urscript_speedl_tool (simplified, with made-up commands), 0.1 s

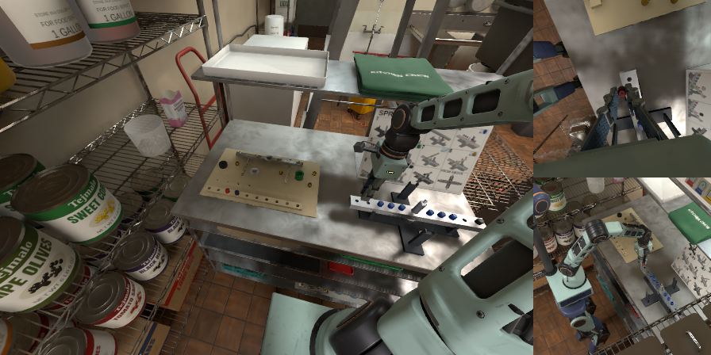R 335 529 401, 0 100 0, 23 0 97, 18. Base. Camera 678, 0 75 66, 100 0 0

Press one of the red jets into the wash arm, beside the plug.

speedl(in_tool([-0.241, 0.015, -0.051, 0.00, 0.00, 0.00]), a=5)
rq_move(255)
set_base([0.000, 0.000, 0.00])
